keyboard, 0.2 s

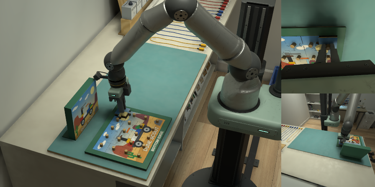R -83 1063 1262, 10 99 -3, 30 0 96, 11. Camera 1115, -1 62 79, 100 1 0

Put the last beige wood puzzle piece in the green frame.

> f1 x10
